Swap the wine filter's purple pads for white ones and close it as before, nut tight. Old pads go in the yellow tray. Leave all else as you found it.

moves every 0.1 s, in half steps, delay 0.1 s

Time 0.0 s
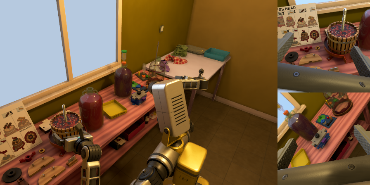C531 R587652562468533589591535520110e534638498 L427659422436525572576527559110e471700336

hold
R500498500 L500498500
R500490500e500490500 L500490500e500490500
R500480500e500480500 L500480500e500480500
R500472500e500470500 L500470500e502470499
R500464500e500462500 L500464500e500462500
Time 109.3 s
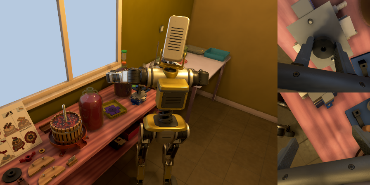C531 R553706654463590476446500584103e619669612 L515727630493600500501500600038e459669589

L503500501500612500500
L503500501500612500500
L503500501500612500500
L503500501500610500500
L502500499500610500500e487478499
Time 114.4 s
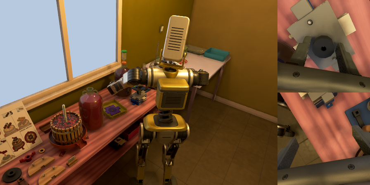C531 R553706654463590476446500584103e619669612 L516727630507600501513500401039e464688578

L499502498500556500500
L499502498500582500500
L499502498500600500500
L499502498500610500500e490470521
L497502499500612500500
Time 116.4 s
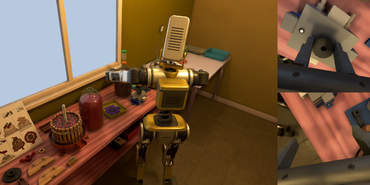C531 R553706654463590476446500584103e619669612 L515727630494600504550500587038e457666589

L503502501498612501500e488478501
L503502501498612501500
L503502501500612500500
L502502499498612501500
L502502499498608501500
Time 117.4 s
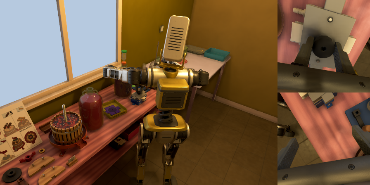C531 R553706654463590476446500584103e619669612 L516727631505600506581500441038e454660589

hold
L500502500500496500511
L500502500500490500500
L498500501500470500500
L498498501500444500500
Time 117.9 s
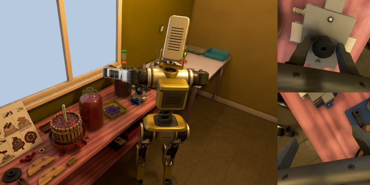C531 R553706654463590476446500584103e619669612 L516727631504600506586500449049e454660589

L500500500500418500500e504504502
L498500501501400502500
L498498501500390500500
L498500501500388500500
L497500499500388500500
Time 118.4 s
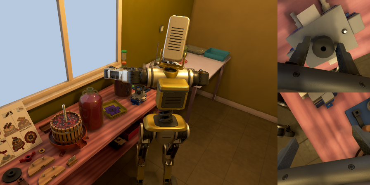C531 R553706654463590476446500584103e619669612 L515727631498600507593500537049e456663589

L499500498500388500500
L499500498500388500500
L499500498500390500500
L499500498500390500500e511514502
L501502497500388500500
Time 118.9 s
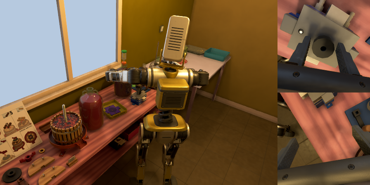C531 R553706654463590476446500584103e619669612 L515727630493600501515500599049e459668589

L501500497500388500500
L501500497500388500500
L502500499500388500500
L502500499500390500500
L500500500500390500500e503514493
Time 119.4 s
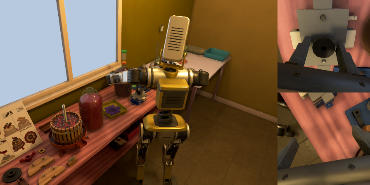C531 R553706654463590476446500584103e619669612 L515727630496600494422500563049e461674588

L502500499500388500500
L502500499500388500500
L503500501500390500500
L503500501500390500500
L503502501500388500500
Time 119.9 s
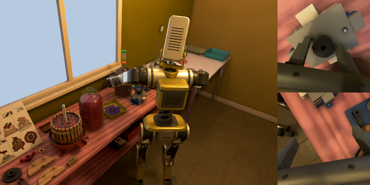C531 R553706654463590476446500584103e619669612 L516727630503600493406500465049e462679585

L501500502500388500500
L501500502500390500500e501518484
L501500502500390500500
L501500502500392500500
L501500502500408500500
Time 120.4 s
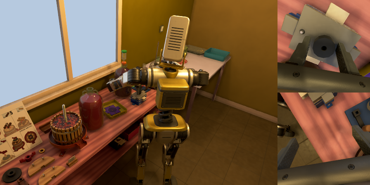C531 R553706654463590476446500584103e619669612 L516727630507600499482500402049e463686580

L500500500500430500500
L500500500500460500500
hold
hold
hold
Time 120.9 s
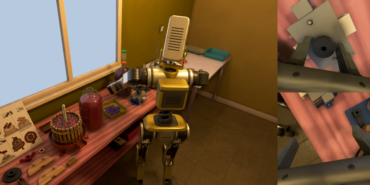C531 R553706654463590476446500584103e619669612 L516727630507600501515500401049e464688578

L500500500500502500460
L500500500500508500460
L500500500500530500460
L500502500500556500490
L499502498500582500490
L499502498500602500490e489472520
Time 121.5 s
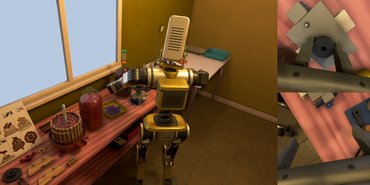C531 R553706654463590476446500584103e619669612 L516727630507600499485500401038e463686580

L499502498498610501500
L497502499500610500500
L497502499500612500500
L497502499500612500500
L497502499500612500500
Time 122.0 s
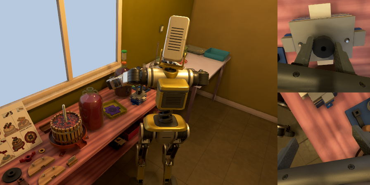C531 R553706654463590476446500584103e619669612 L516727629503600493408500461038e461679585

L498502501500612500500
L498502501500610500500e499474516
L498502501500610500500
L498502501500612500500
L498502501500612500500
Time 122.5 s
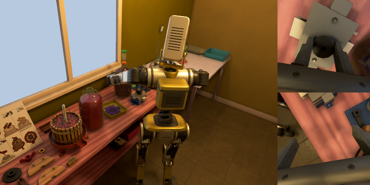C531 R553706654463590476446500584103e619668612 L515727630496600494419500559038e461673588

L499502503500612500500
L499502503500612500500
L499502503500612500500
L499502503498612501500
L501502502498612501500
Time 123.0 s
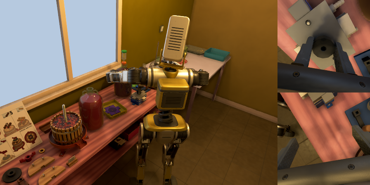C531 R553706654463590476446500584103e619669612 L515727630493600501511500599038e459668589

L501502502500612500500e488476504
L501502502500612500500
L501502502498610501500
L501502502498610501500
L503502501498612501500
